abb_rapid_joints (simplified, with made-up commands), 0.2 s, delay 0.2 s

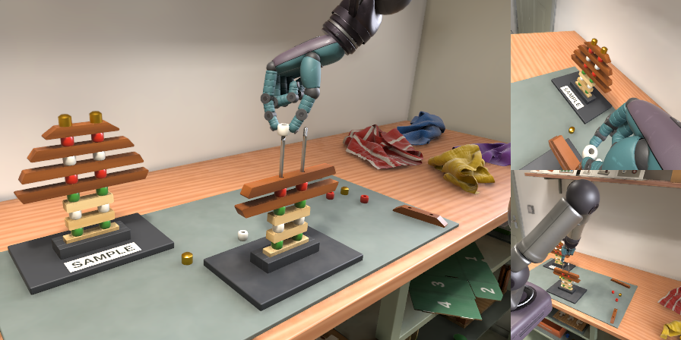R joints 54 44 63 121 -23 12 -10, 468 104 252, -14 26 -96, 87 50 0, 5, tips 15 34 124, 15 62 125, 6 45 63, -10 42 56, -22 42 51. Torso joints 853. Base. Camera 29 537 394, 71 -62 -33, -64 -77 4
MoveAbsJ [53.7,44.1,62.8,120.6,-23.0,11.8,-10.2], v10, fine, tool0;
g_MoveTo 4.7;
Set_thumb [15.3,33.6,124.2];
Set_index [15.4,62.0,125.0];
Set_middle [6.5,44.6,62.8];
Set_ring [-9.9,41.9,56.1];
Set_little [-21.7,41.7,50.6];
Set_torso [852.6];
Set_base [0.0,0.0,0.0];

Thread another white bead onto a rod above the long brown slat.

MoveAbsJ [52.5,44.9,61.0,120.8,-23.6,10.4,-10.4], v40, fine, tool0;
g_MoveTo 0.0;
Set_thumb [15.4,41.3,121.6];
Set_index [16.2,54.0,122.6];
Set_middle [6.5,44.7,62.8];
Set_ring [-10.5,41.5,56.7];
Set_little [-21.3,41.7,50.5];
Set_base [0.0,0.1,0.0];
